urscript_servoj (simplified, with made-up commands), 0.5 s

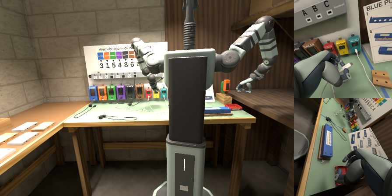R joints 152 35 -46 117 -37 -34 -103, 333 -379 174, 0 0 -100, 42 91 0, 14, tips 14 21 90, 14 58 91, 5 37 62, -9 33 55. L joints 138 38 -14 138 -19 46 -5, 428 279 146, 31 -42 -85, -81 -59 0, 3, tips 16 -27 91, 15 -48 92, 6 -38 53, -8 -36 47. Torso joints 828. Base. Camera -885 -40 447, 92 31 -25, 30 -95 -5
right: servoj([2.6607, 0.6180, -0.8039, 2.0428, -0.6411, -0.5892, -1.8063])
right: rq_move(210)
right: set_thumb([0.014, 0.021, 0.090])
right: set_index([0.014, 0.058, 0.091])
right: set_middle([0.005, 0.037, 0.062])
right: set_ring([-0.009, 0.033, 0.055])
left: servoj([2.4158, 0.6575, -0.2529, 2.4105, -0.3250, 0.8102, -0.0867])
left: rq_move(244)
left: set_thumb([0.016, -0.027, 0.091])
left: set_index([0.015, -0.048, 0.092])
left: set_middle([0.006, -0.038, 0.053])
left: set_ring([-0.008, -0.036, 0.047])
set_torso([0.828])
set_base([0.000, 0.000, 0.0000])

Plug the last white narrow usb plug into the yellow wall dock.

right: servoj([2.6614, 0.6181, -0.8054, 2.0438, -0.6416, -0.5892, -1.8074])
right: set_thumb([0.014, 0.020, 0.091])
left: servoj([2.2019, 0.3099, 0.0800, 2.3379, 0.5543, 0.9218, 1.1992])
left: rq_move(254)
left: set_thumb([0.016, -0.043, 0.082])
left: set_index([0.018, -0.033, 0.081])
